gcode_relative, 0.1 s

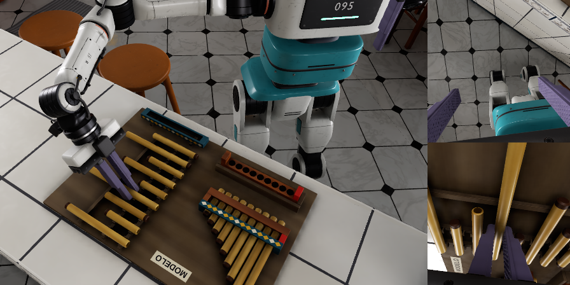R 430 -563 942, 33 38 -87, -76 65 0, 14. L 289 97 1200, 0 0 -100, 0 -100 0, 128. Base. Camera 894 -470 1668, -62 14 -77, 17 98 4

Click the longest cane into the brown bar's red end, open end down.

T1 G91 G1 X0.0 Y0.0 Z2.9 A0.0 B0.0 C0.0 S0.2
